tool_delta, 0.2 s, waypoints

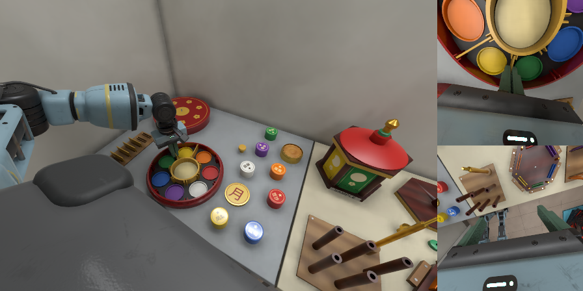R 402 258 -5, 0 100 1, 83 1 -56, 110. L -170 509 451, 0 100 0, -83 0 -56, 2. Base. Head 34 46. Camera 540, 0 72 69, 100 0 0

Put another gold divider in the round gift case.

R500500500499499500500 L500500501500500500513 B500500500 E499500
